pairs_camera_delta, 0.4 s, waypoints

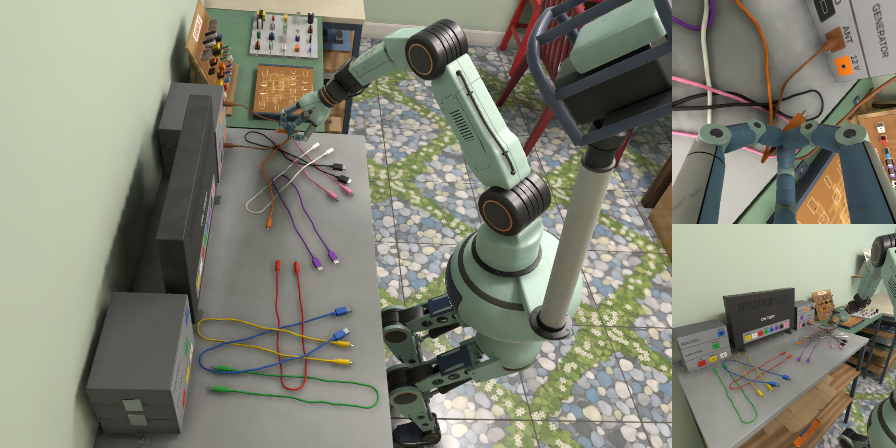R -136 -260 1693, -71 51 48, -40 -86 31, 1, tips 0 -9 133, 5 3 130, -7 7 134. Base. Camera 1123, 9 -68 -73

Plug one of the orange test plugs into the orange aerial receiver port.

position x=-85 y=+9 z=+10 rotation rx=-0.1 ry=+0.0 rz=+2.8 grip=-1 thumb thumb_x=+0 thumb_y=+8 thumb_z=-6 index index_x=-6 index_y=-3 index_z=-5 middle middle_x=+11 middle_y=-9 middle_z=-10 | base forward=+0 left=+0 turn_left=+0.0
